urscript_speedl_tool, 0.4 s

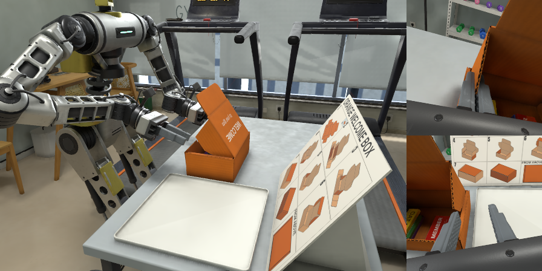R -58 323 778, 90 36 -23, -18 -18 -97, 44. L 75 343 987, 93 21 -31, -31 -2 -95, 2. Base. Camera 1219, 0 38 93, 100 1 0

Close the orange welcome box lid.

speedl(in_tool([0.058, 0.043, 0.028, 0.34, -0.31, -0.57]), a=5) # right
rq_move(152) # right
speedl(in_tool([0.000, 0.000, 0.000, 0.00, 0.00, 0.00]), a=5) # left
rq_move(254) # left
set_base([0.000, 0.000, 0.000])
